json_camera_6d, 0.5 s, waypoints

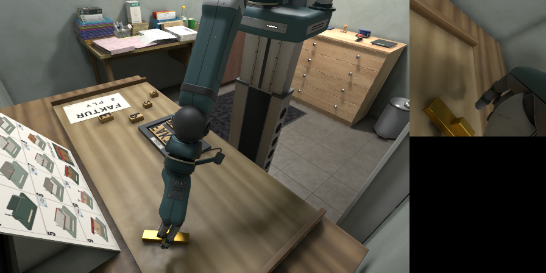R -82 201 503, -30 74 60, -5 62 -79, 38, tips 15 10 125, 15 83 126, 7 43 74. Camera 534, 4 -79 -62
{"arm": {"position": [-0.082, 0.201, 0.503], "rotation": [0.951, 0.269, 0.149, -0.051, 0.616, -0.786], "gripper": 0.038, "thumb": [0.015, 0.010, 0.125], "index": [0.015, 0.083, 0.126], "middle": [0.007, 0.043, 0.074]}}

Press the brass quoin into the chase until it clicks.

{"arm": {"position": [-0.050, 0.221, 0.531], "rotation": [0.958, 0.245, 0.149, -0.034, 0.613, -0.789], "gripper": 0.029, "thumb": [0.015, 0.017, 0.125], "index": [0.015, 0.077, 0.126], "middle": [0.007, 0.043, 0.074]}}
